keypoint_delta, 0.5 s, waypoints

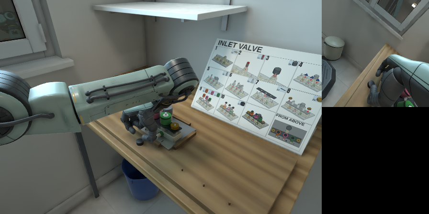R -75 403 490, -3 100 1, -78 -3 63, 18, tips 23 31 129, 23 82 131, 8 53 89, -13 48 79. Base. Camera 448, -1 52 86, 100 2 0

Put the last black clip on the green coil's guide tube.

R500525499499499501499499501t500501500i500499500m500500500r500500499 B500500500
